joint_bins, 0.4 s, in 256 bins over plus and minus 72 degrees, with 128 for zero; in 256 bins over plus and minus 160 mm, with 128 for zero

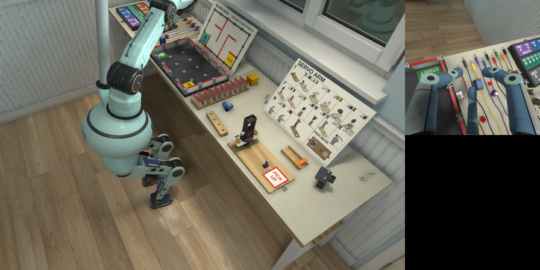R joints -45 51 51 36 84 -13, 304 558 892, -61 37 -71, 60 79 -11, 42, tips 0 -29 147, 25 15 147, -25 15 146. Torso joints 145. Base. Camera -144 -1023 1734, 28 60 -75, 91 -41 2

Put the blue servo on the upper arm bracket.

109 143 100 78 126 149 75 128 128 128 128 128 128 128 128 128 128 128 128 128
